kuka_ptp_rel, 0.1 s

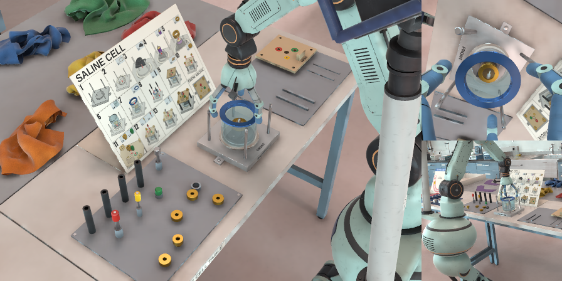R joints 8 19 111 2 42 -5, 430 -65 122, 0 0 -100, 100 -8 0, 119, tips 0 -72 147, 55 32 147, -58 35 147. Torso joints 269. Base. Camera -181 870 1100, 43 -57 -70, -80 -60 -1

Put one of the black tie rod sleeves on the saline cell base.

PTP_REL {A1 0.00, A2 -0.05, A3 0.06, A4 0.00, A5 -0.03, A6 0.00}
GRIP(123.5)
SET_index({index_x -1.0, index_y -0.7, index_z 0.2})
